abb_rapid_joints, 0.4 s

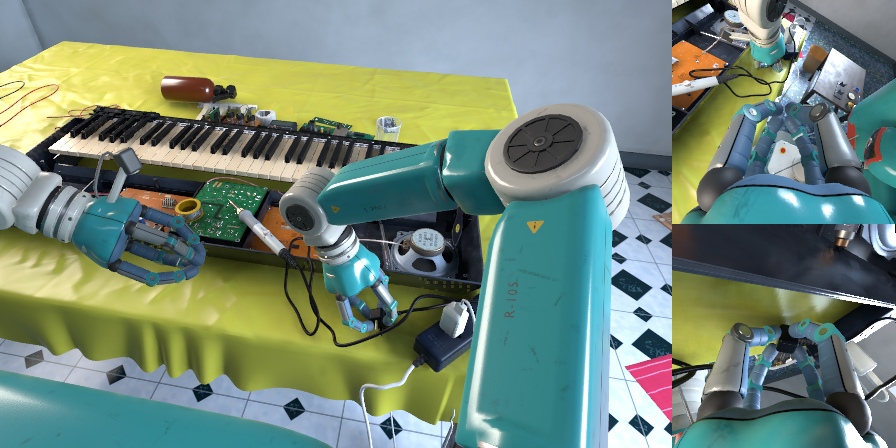R joints 118 40 -110 101 -71 86 12, 440 -188 25, -9 -45 -89, -45 -78 44, 22, tips 0 -14 121, 16 0 122, 0 22 123, -18 0 122. L joints 58 46 -23 137 -97 68 -15, 361 38 178, 15 -85 -50, -34 -52 79, 8, tips 0 11 123, 10 0 123, 0 -10 123, -10 0 123. Torso joints 249. Camera 36 -194 559, 74 13 -66, 18 -98 2
T_ROB_R: MoveAbsJ [118.0,39.8,-110.0,100.6,-70.8,86.4,11.6], vmax, fine, tool0;
T_ROB_R: g_MoveTo 22.3;
T_ROB_R: Set_thumb [0.0,-13.6,121.3];
T_ROB_R: Set_index [16.3,0.0,122.2];
T_ROB_R: Set_middle [0.0,22.1,123.2];
T_ROB_R: Set_ring [-18.1,0.0,121.7];
T_ROB_L: MoveAbsJ [58.3,45.6,-22.9,137.1,-96.7,68.2,-15.0], vmax, fine, tool0;
T_ROB_L: g_MoveTo 7.6;
T_ROB_L: Set_thumb [0.0,10.8,123.3];
T_ROB_L: Set_index [10.4,0.0,123.4];
T_ROB_L: Set_middle [0.0,-10.2,123.3];
T_ROB_L: Set_ring [-10.5,0.0,123.4];
Set_torso [249.5];

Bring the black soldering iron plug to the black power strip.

T_ROB_R: MoveAbsJ [119.2,40.5,-109.4,100.8,-69.8,87.6,11.2], vmax, fine, tool0;
T_ROB_R: g_MoveTo 7.3;
T_ROB_R: Set_thumb [0.0,-6.3,117.5];
T_ROB_R: Set_index [1.3,2.0,114.2];
T_ROB_R: Set_middle [0.0,0.1,112.2];
T_ROB_R: Set_ring [-3.1,2.0,114.7];
T_ROB_L: MoveAbsJ [58.3,45.6,-22.9,137.2,-96.7,68.2,-15.0], vmax, fine, tool0;
T_ROB_L: g_MoveTo 7.4;
T_ROB_L: Set_thumb [0.0,11.4,123.0];
T_ROB_L: Set_index [9.8,0.0,123.0];
T_ROB_L: Set_middle [0.0,-10.5,123.4];
T_ROB_L: Set_ring [-9.8,0.0,123.0];
